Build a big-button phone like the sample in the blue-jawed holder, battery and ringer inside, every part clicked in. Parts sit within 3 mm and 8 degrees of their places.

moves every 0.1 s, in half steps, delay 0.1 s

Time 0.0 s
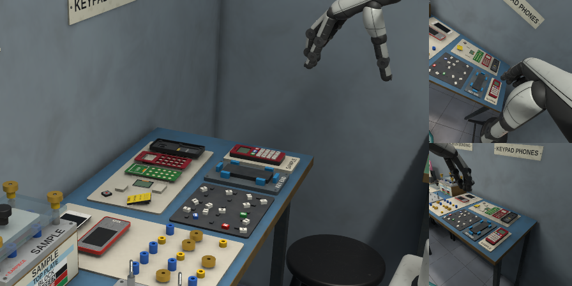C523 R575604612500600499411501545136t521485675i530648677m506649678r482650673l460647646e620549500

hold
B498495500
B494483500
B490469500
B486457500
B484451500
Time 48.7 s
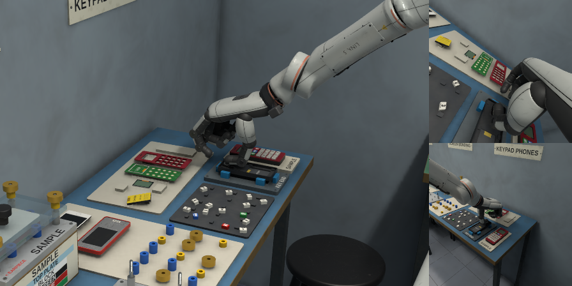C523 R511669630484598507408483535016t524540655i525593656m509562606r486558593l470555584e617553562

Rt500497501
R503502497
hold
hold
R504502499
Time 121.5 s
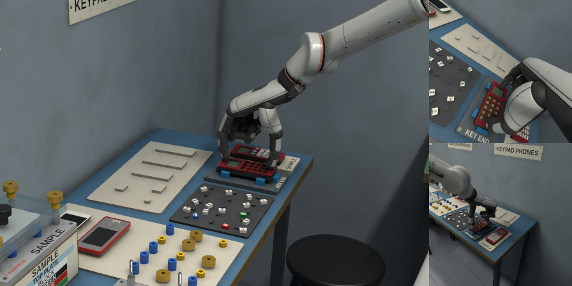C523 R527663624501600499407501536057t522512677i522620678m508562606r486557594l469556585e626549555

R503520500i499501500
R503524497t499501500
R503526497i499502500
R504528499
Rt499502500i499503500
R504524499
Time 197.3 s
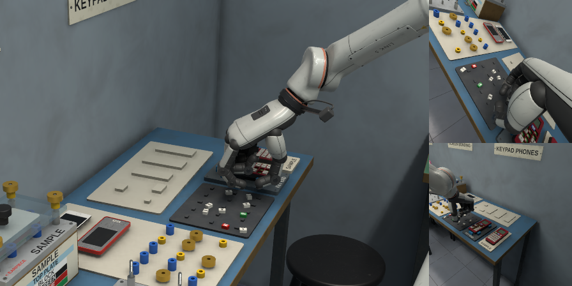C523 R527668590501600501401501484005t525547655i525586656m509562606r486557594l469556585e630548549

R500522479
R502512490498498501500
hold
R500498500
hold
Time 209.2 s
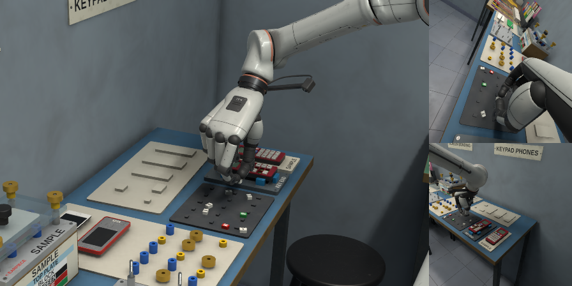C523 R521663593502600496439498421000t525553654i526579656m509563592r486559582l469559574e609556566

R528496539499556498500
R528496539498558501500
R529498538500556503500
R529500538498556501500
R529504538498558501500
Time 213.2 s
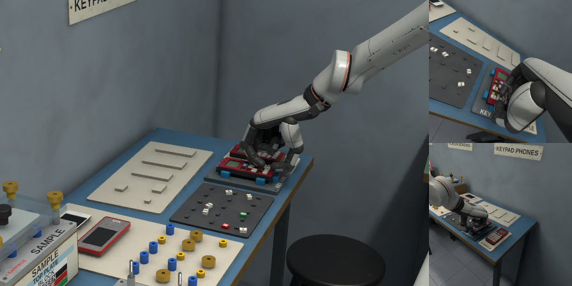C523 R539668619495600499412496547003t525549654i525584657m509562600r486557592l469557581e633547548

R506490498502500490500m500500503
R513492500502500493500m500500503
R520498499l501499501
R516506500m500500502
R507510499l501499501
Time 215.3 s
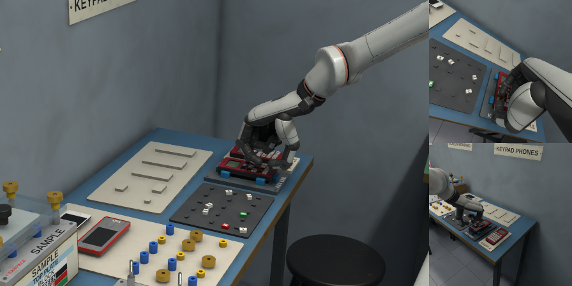C523 R534664611500600500416500555003t525549655i527584657m508562605r486557594l470555584e636547544

R456496454498514501500
R456498454500514503500i499500500m501500500
R453500453501514502500
R445502444500516500500
R437508435498518501500
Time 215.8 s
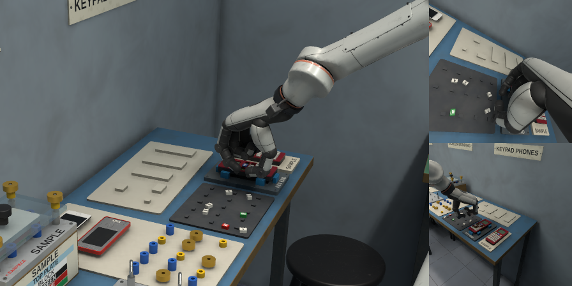C523 R523663599500600501423500564003t525549655i526584657m509562605r486557594l470555584e633547545

R437518438498516501500
R448528447498512501500
R462532461498508501500
R478528477
R490518488
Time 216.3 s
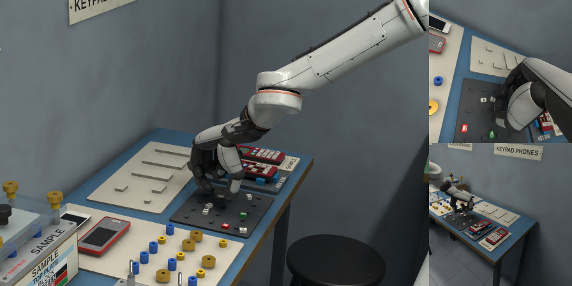C523 R508669585500600500432500574003t525549655i526584657m509562605r486557594l470555584e619549546

hold
R503500500
hold
hold
hold
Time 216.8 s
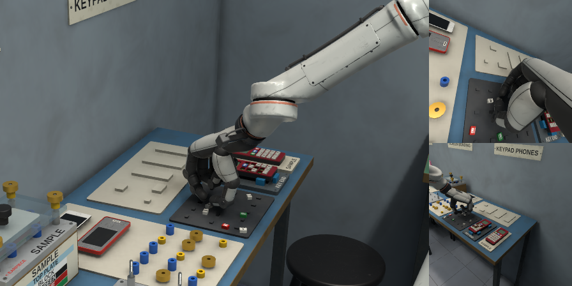C523 R506672583500600500432500574003t525549655i526584657m509562605r486557594l470555584e617550546

hold
R501496502
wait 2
R504500502
R504504507
R503506510
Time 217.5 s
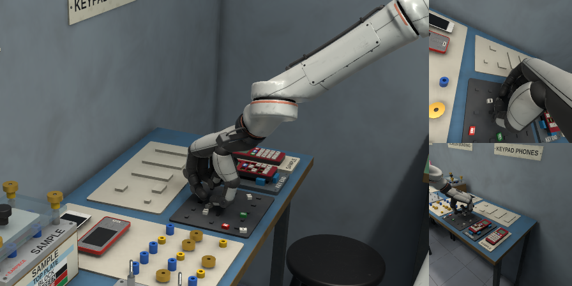C523 R506672583500600500432500574003t525549655i526584657m509562605r486557594l470555584e617550546

R503508510
R502510509
R502510506
R501506502t500503500i500497500
Rt500505500i500495500
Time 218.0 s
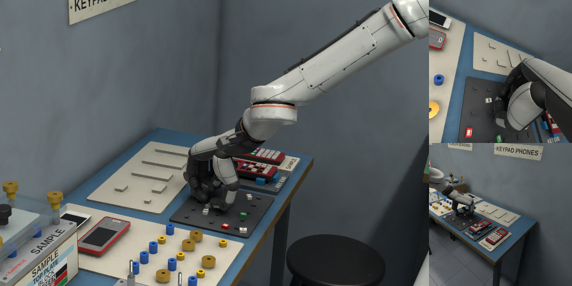C523 R506675585500600500432500574002t525550655i526584657m509562605r486557594l470555584e615551547

Ri500494500
Rt500504500i501494500
Rt500503500i501494499
Rt500499500i500498499
Rt500502498i500497497m500500498r500500498l500501498
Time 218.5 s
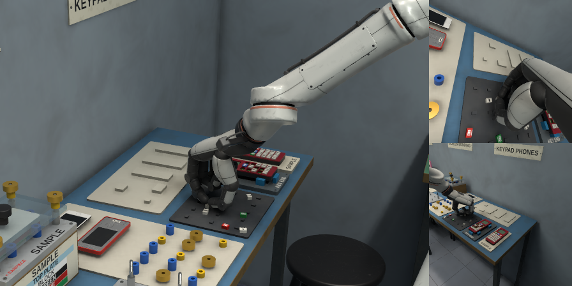C523 R506675585500600500432500574000t524553655i526578658m509562605r486557594l470555584e615551547

Ri501496497m500500495r500500496l501501496
R504494502t501505498
R508472509500506500500m500500495r499500496l501501496
R513450515500514500500m500500496r499500496l500501497
R517446520500526500500m500500496r500500496l500501497
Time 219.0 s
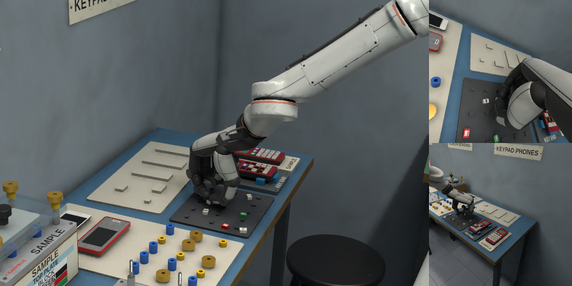C523 R507669587499600500436500577000t525553655i527578657m509562598r486557588l470557579e618550546

R521458524500540500500m500500496r500501496l500501497
R521476524498552501500m500500496r500501496l500501497
R521488524498558501500
R521496524500560500500m500501497r500501497l500501498
R519498523502560499500
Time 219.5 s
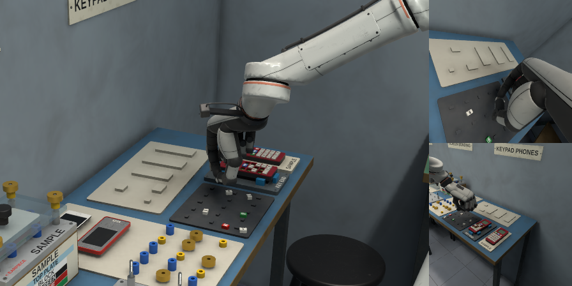C523 R512663593497600499473500596000t525553655i527578657m509562593r486558583l469558575e618550545

R519498523502560499500m500501499r500502498
R521498524500560500500
R521498524500560500500
R519498526500560500500
R519500526500560500500
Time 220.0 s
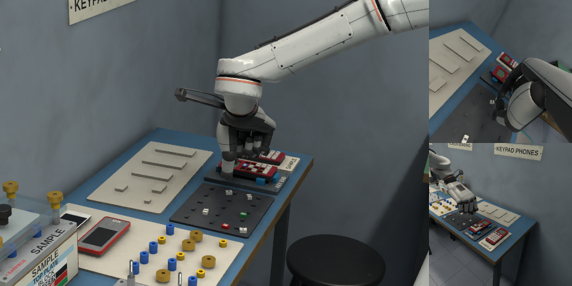C523 R517662600496600501530500596000t525553655i527578657m509563591r486560581l469559574e608553547

R521500524499560498500
R521500524499560498500
R521502524502560499500
R521504524502560499500
R521504524500558500500
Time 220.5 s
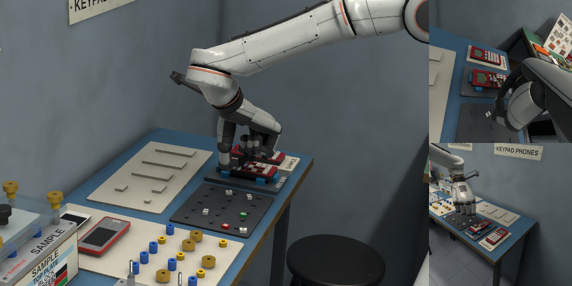C523 R522662606497600504577500564000t525553655i527578657m509563591r486560581l469559574e596559553

R522504526500560500500
R521504524502560499500
R519506526502558499500
R519506526500558500500
R520504527500560500500
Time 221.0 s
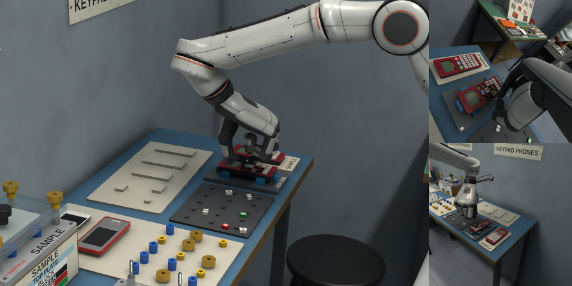C523 R527663613500600507599499513000t525553655i527578657m509563591r486560581l469559574e587567561

R521502524500558500500t501505497i500497499
R519506523501552502500
R518510521501546502500
R514512517500536500500
R510512512500524500500
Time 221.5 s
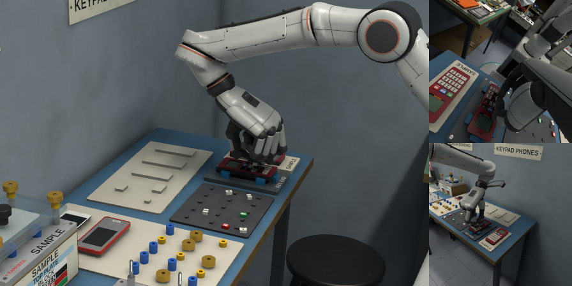C523 R532665619503600507593500463000t525553654i526579658m509563591r486560581l469559574e584574572

R505508506500512500500
R504502502
hold
hold
R502500499500496500500
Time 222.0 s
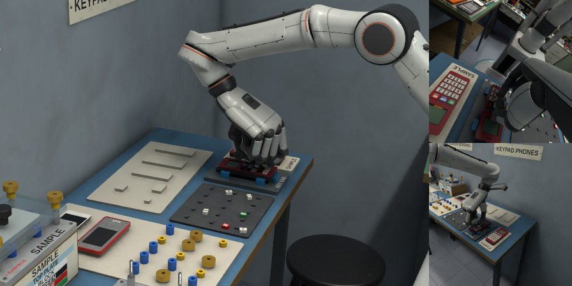C523 R533667621504600507590500456000t525553654i526579658m509563591r486560581l469559574e584576575

R500502497500492500500
R500504497
R500504500
R500502500
R500500500
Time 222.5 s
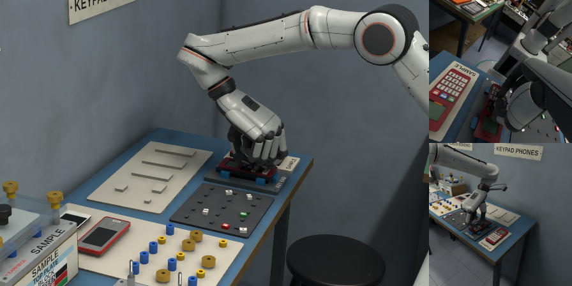C523 R532668620504600507591499459000t525553654i526579658m509563591r486560581l469559574e583576574

R500502500495500504500
R501502502490500506500
hold
R503498500
hold
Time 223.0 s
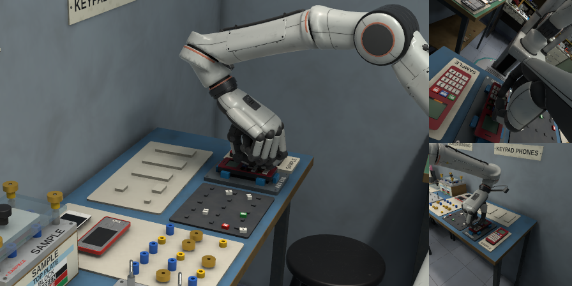C523 R532668620501600502591500459000t525553654i526579658m509563591r486560581l469559574e584576576

hold
Rt500502499i500498499
Rt501500500i500499500
Rt500499500i500501500
Rt500498500i500502500
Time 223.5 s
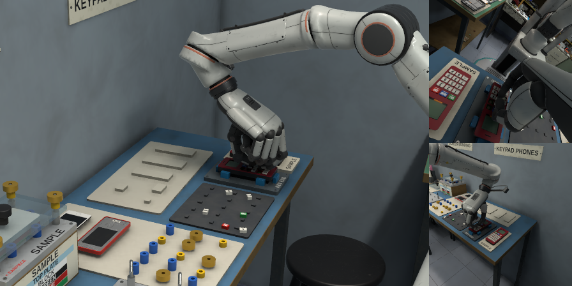C523 R532668620501600502591500459000t525553654i526579658m509563591r486560581l469559574e584576576

Rt500497500i500503500
Rt499496500i499505499m500500503r500499503l500499502
Rt499498500i499505500m500499505
Rt500499500i499505500m500499504l500499502
Ri499505501r500500502l501499502
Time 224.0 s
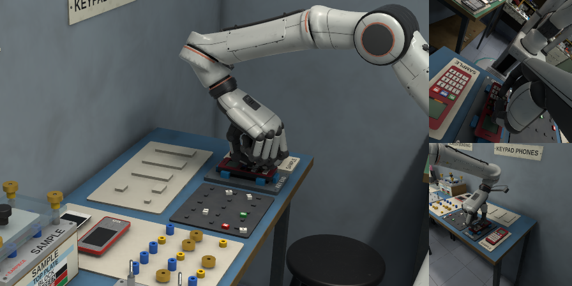C523 R532668621501600502591500459001t525549654i526583656m509562596r486559584l469558576e584576576

hold
R504498499i499505502
R504498499i499505502
R502494499498500501500i499506502
R499492498496500501500
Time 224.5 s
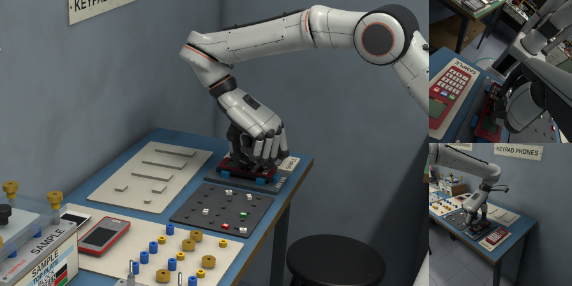C523 R532668621501600502591500459002t525549654i525584656m509562596r486559585l469557577e584576576

R493492501i499505502
R483496501498500501500i500500501m500500502r500499502l500500501
R484502500i501496499m500500505r500498504l500500502
R493508501m500500507r500498505l500500504
R500510500t499500500i500497499m500500503l500500502
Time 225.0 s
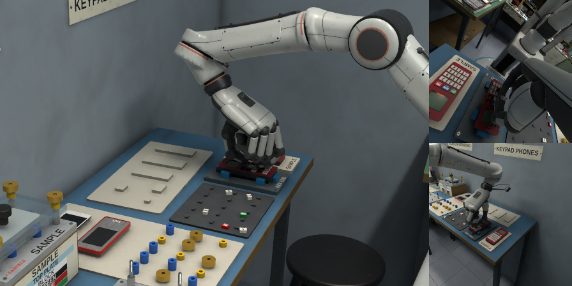C523 R529667621501600500591499459003t525549654i525586657m509562599r486557588l469557579e582579577

R502508499m499500503r500500503l500500502
R502508499m499500502l500500502
R500508500
R500502500l501499501
R500492500498500501500l501499501
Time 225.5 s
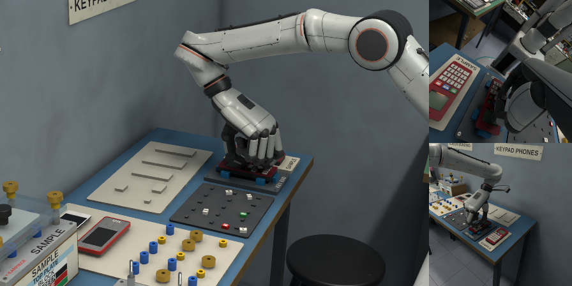C523 R529668621501600501591500459002t524549654i525584655m509561603r486557592l469557582e581579577

R500488500i499499502
R503490500i500499501r500500501
Rm500500502l500499501
Ri500499499
hold
R499494496500496500500t500498500i500502499
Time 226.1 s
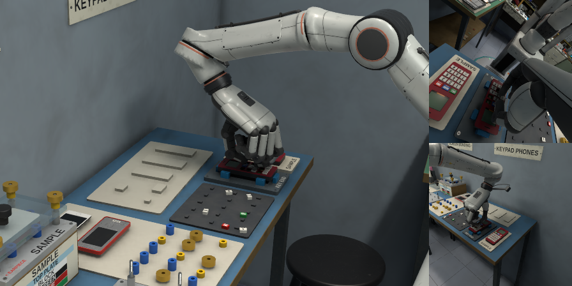C523 R529667621500600500591500459002t524549654i525585658m509561605r486557593l470555584e582579577

R492486488500490500500
R484482475500478500500r499500501l501500501
R472488461502462499500
R466496450502452499500
R462502446500448500500
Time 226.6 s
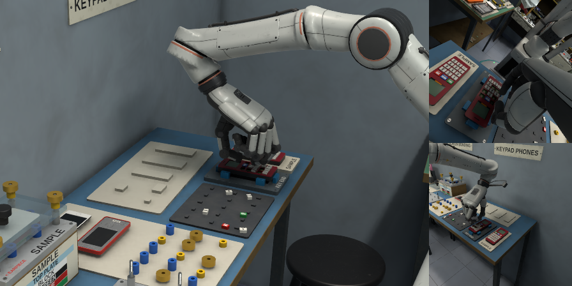C523 R525664616500600500597500475005t524547654i525586657m509561605r486557594l470555585e581578572

R466514450501456502500
R471526459501474502500
R479530468500488500500
R486524480500494500500
R492516488
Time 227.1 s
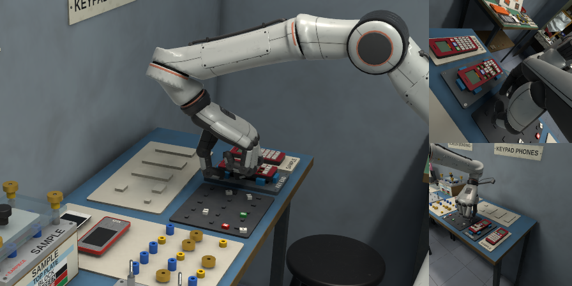C523 R516669604501600500600499508005t524547654i525587657m509561605r486557594l470555585e577577563

hold
hold
hold
R506502498
R512506495
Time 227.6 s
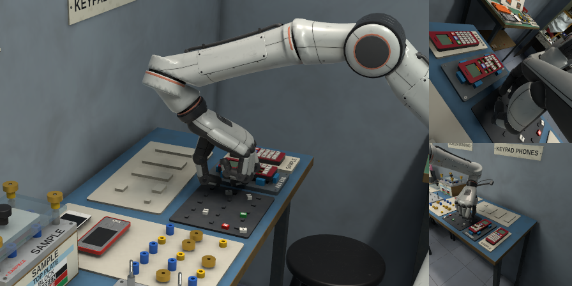C523 R515672602501600500600499509005t524547654i525587657m509561605r486557594l470555585e576578562

R513510494
R512510495
R507508499
R504504499t500503500i500497500
Rt500505500i500495500
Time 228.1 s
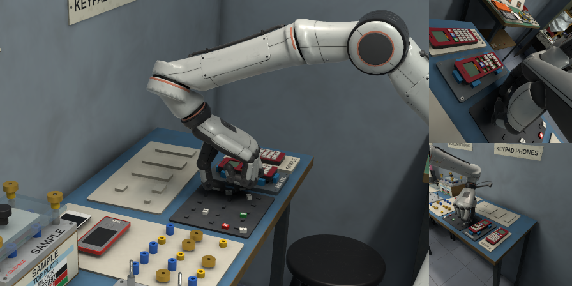C523 R517674601500600501600500509005t524547654i525586657m509561605r486557594l470555585e577577562

Rt500505500i500495500
Ri500495500
Rt500502500i500495499
Rt500498500i500498499
Rt501501499i501497498m500501499r500500499l500501499
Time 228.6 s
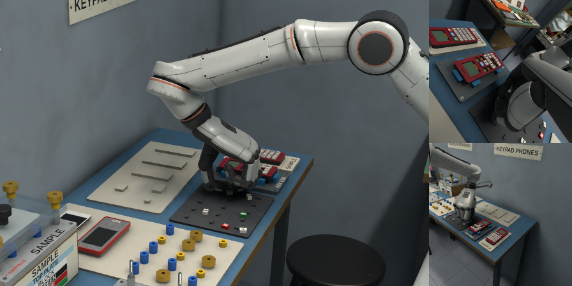C523 R517674601501600500600499509000t524552655i526581657m509561605r486557594l470555585e577577562

Rt501503498i501496498m500500496r500500496l501500496
R503496503i501496498m500500495l501500496
R506478508m500500495r500500496l501501496
R510458515500494500500m500500495r500500496l501501496
R516448525501482502500m500500496r500501496
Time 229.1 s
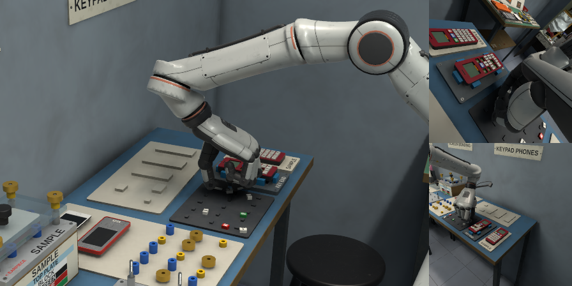C523 R517673601501600500600499509000t525551655i526581657m509561600r486557590l470556581e578576562

R521452534501468502500m500500496r500501496l500501497
R525468539504456502500m500500496r500501496l500501497
R528486542506446500500
R528494542506442500500m500501497r500501497l500501498
R528496542507444502500
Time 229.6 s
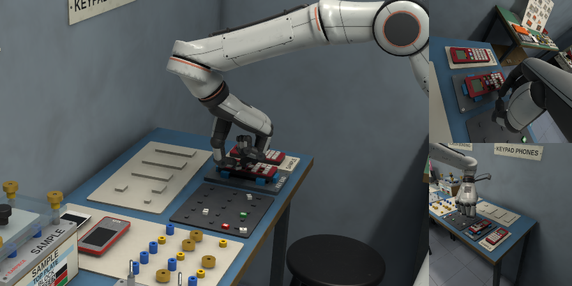C523 R522663611499600502591501542000t525551655i526581657m509562593r486557584l470557576e588566559

R529500544505444503500
R528504542505444503500m500501500r499502499
R525504539505450503500
R523506533505458503500
R518510524504470502500
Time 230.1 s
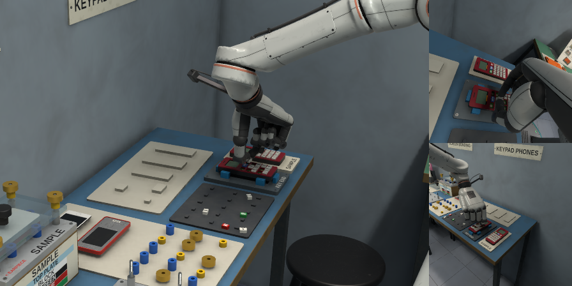C523 R529664623495600503558501582000t525551655i526581657m509563592r486559582l469558574e604556556

R514514517503482503500
R508510509501492502500
hold
hold
hold
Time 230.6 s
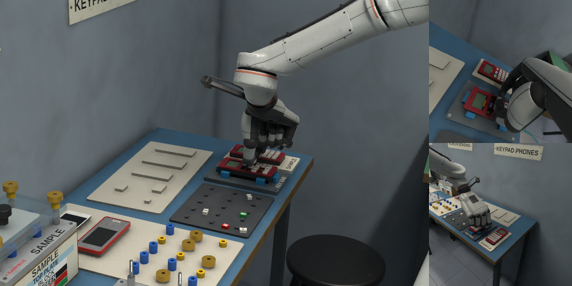C523 R532667627493600503544500590000t525551655i526581657m509563592r485560582l469558574e609554555

R502502499500502500500
R502504499500504500500
R502506499
hold
R503502497
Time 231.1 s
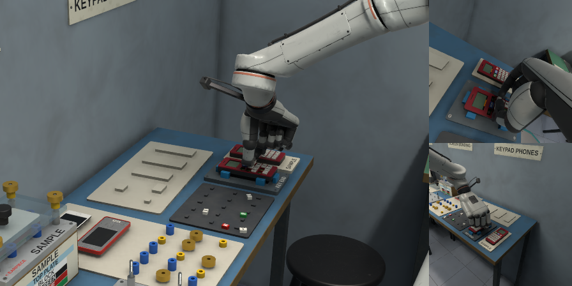C523 R531667627493600504545500589000t525551655i526581657m509563592r485560582l469558574e608554555

hold
R502502499499500496500
R500502500495502491500
hold
R501498502497500497500
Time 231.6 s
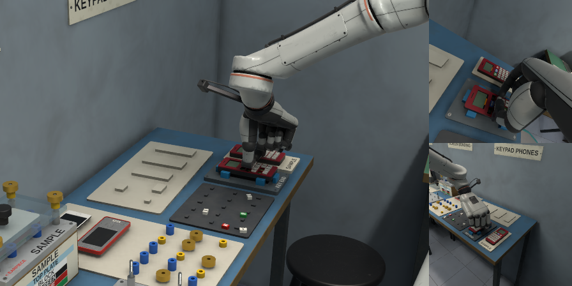C523 R531668626497600502546500589000t525551655i526581657m509563592r485560582l469558574e606555556

R503498500
hold
Rt500503499i500497499
Rt500501500i500499500
Rt500499500i500501500
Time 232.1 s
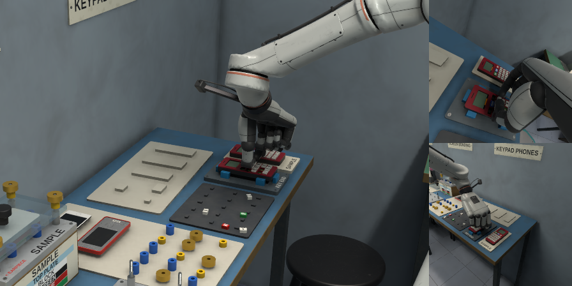C523 R532668626498600501546500589000t525551655i526581657m509563592r485560582l469558574e605555557

Rt500498500i500502500
Rt500497500i500503500
Rt500497500i500503500
Rt500497500i500503500
Rt500497500
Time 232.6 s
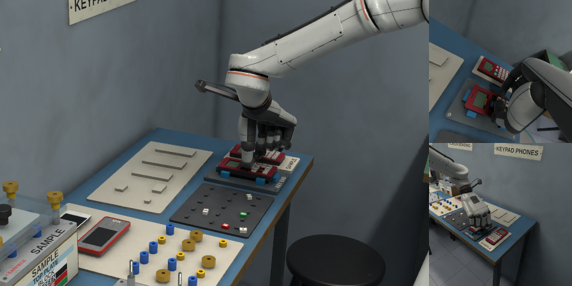C523 R532668626498600501546500589003t525549655i526583657m509563592r485560582l469558574e606555557

Rt500498500
hold
Rm500500501r500500501l500500501
Rt500501500i499501500m500499506r500500504l500500503
R502494499m500499508r500500505l500500504
R502492496499500498500l500499502
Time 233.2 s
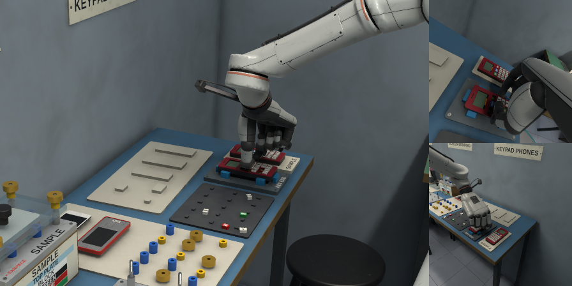C523 R532668626498600501546500589006t525546654i525586657m509562596r486559584l469558577e606555557

R499490490499500496500m500499505r500500503l500500502
R499494483m500500503r500500503l500500502
R499498477m500500503l501500502
R501504483m500500503r500500503l501500502
R502510493m500500503l501500502
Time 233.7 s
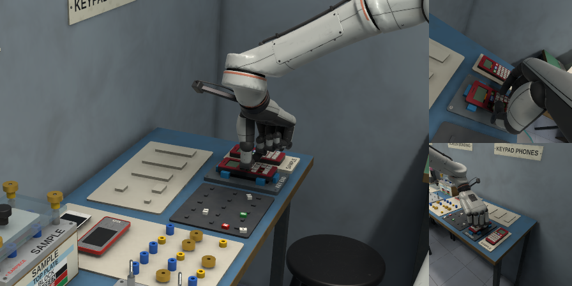C523 R531667622500600501546499589006t525547654i525587657m509562602r486560589l469558580e605555555

R502512499r500499502
R503510500r500499502l500499502
hold
R502506499r500499502l501499501
R502498499r500499501l501499501
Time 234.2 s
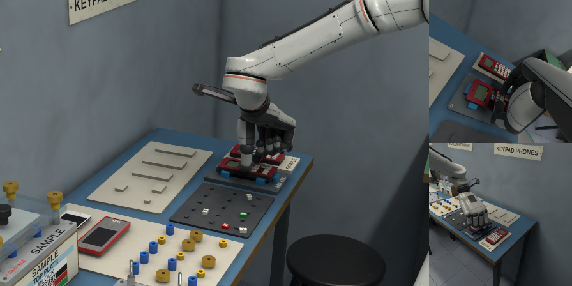C523 R531668622500600501546499589005t525547654i525586656m509561605r486558592l469557583e605555555

R502490499r500499501
R502488499i500500501l501499501
hold
Rm500500501
hold
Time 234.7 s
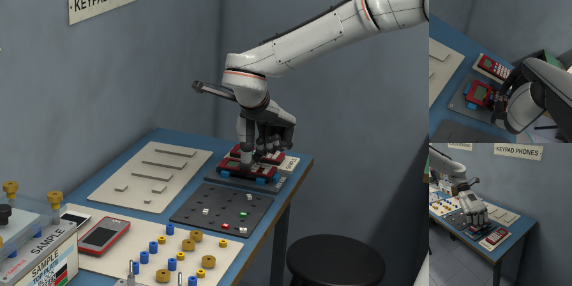C523 R531667622500600500546500589006t525547654i525587657m509561605r486557594l470556584e606555555

R500498497
R493490485500498500500
R480480467500494500500
R461480439500492500500i500499499
R448484413500490500500
R440492401500490500500
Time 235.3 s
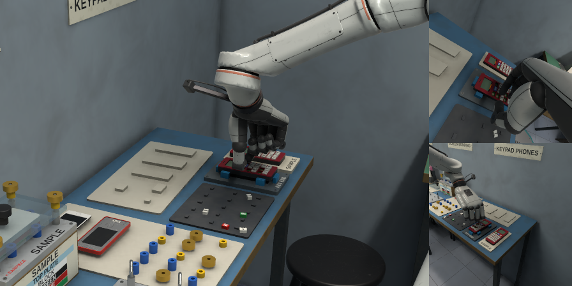C523 R525664612500600501542499591005t525547654i525586657m509561605r486557594l470556584e605555553

R437498401498488501500
R437506401497488500500
R440510404497490500500
R450522419498492501500
R461532436497494503500
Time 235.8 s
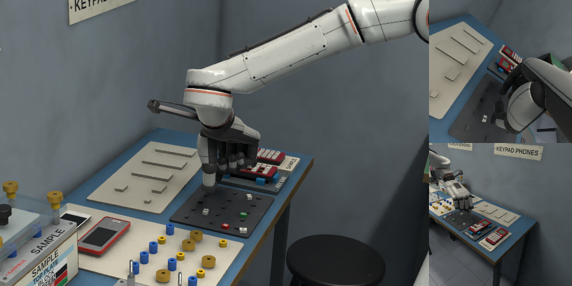C523 R507665585501600501533499594005t525547654i525586656m509561605r486557594l470556584e597558545

R476532460497496503500
R486526478
R495514491
hold
hold
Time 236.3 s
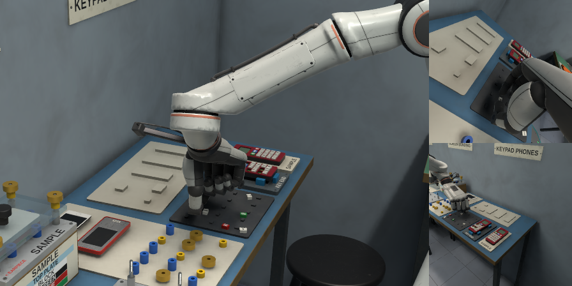C523 R502672577500600501531499595005t525547654i525586656m509561605r486557594l470556584e590562542

hold
R507502505500498500500
R511506507
R514510507
R512510505
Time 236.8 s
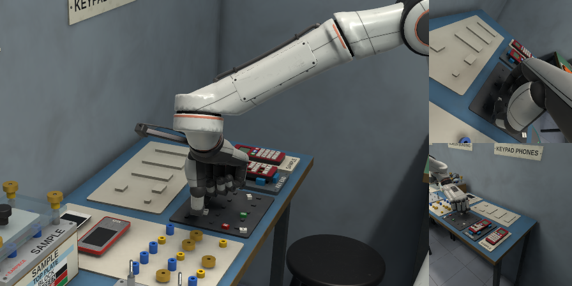C523 R503673578500600500530500595005t525547654i525586656m509561605r486557594l470556584e591562542

R507506505
R504502502t500502500i500498500
R503502500t500505500i501495500
hold
Rt500504500i501495500
